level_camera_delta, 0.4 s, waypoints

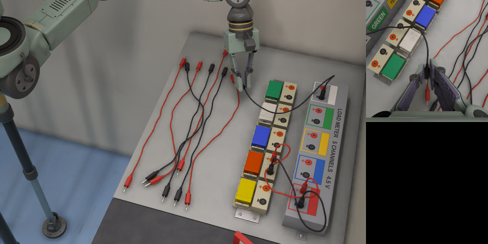R 158 1019 988, 8 90 -42, -98 -1 -21, 12. Base. Camera 1084, -1 77 64, 100 1 0

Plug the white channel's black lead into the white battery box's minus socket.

R498469476455478492497 B500500500
